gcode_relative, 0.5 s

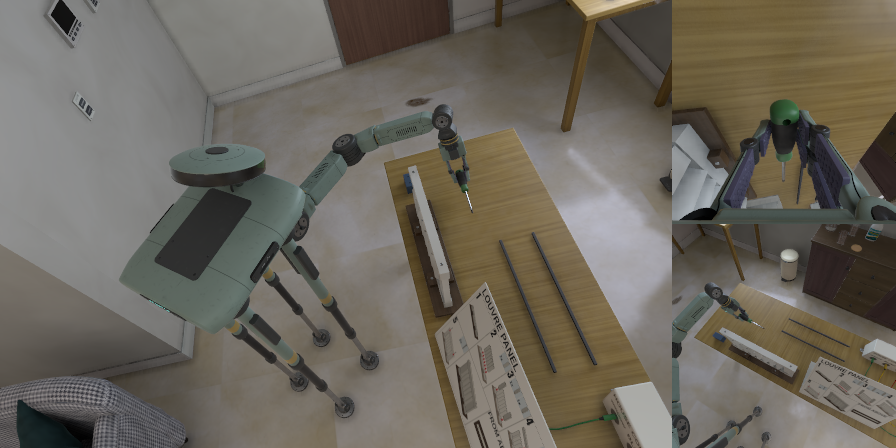R 697 -434 890, -20 -30 -93, 55 -82 14, 32. Base. Camera -295 -839 2170, 40 47 -79, 47 -84 -26

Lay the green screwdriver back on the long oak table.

G91 G1 X24.4 Y19.3 Z-46.7 A7.5 B2.3 C11.1 S0.0
